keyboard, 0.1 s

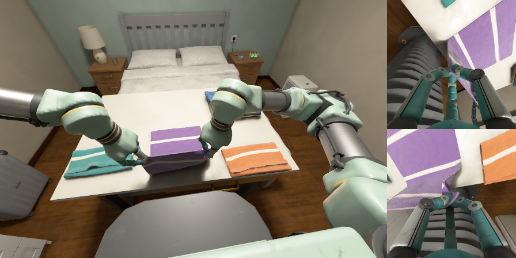R 55 434 283, -14 99 5, 79 14 -60, 0, tips 0 -7 147, -3 7 143, -9 1 148. L -182 435 250, 20 97 10, -14 -7 99, 0, tips 0 8 147, 0 -7 146, -9 -3 148. Base. Head -8 48. Camera 1432, 0 75 67, 100 0 0

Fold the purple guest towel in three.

R> a1 f1 s1 z42 L> d1 f1 z41
